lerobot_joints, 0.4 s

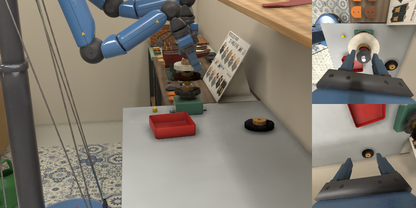R joints 16 10 112 2 -99 -4, 539 -344 273, 38 -8 -92, 20 98 0, 72. L joints -30 45 57 0 -102 -83, 599 -86 269, 0 0 -100, 92 -39 0, 50. Torso joints 831. Base. Camera -56 -1913 682, 25 91 -32, 96 -28 -4
{"right_j1.pos": 16.4, "right_j2.pos": 10.0, "right_j3.pos": 111.6, "right_j4.pos": 1.8, "right_j5.pos": -98.5, "right_j6.pos": -4.0, "right_grip.pos": 77, "left_j1.pos": -30.3, "left_j2.pos": 44.9, "left_j3.pos": 57.1, "left_j4.pos": -0.2, "left_j5.pos": -102.0, "left_j6.pos": -82.8, "left_grip.pos": 53, "t1.pos": 830.5, "forward.pos": 0.0, "left.pos": 0.0, "turn_left.pos": 0.0}

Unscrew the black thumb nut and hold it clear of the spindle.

{"right_j1.pos": 16.4, "right_j2.pos": 10.0, "right_j3.pos": 111.6, "right_j4.pos": 1.8, "right_j5.pos": -98.5, "right_j6.pos": -4.0, "right_grip.pos": 77, "left_j1.pos": -30.3, "left_j2.pos": 44.7, "left_j3.pos": 57.3, "left_j4.pos": -0.2, "left_j5.pos": -102.0, "left_j6.pos": -133.3, "left_grip.pos": 53, "t1.pos": 830.5, "forward.pos": 0.0, "left.pos": 0.1, "turn_left.pos": 0.0}
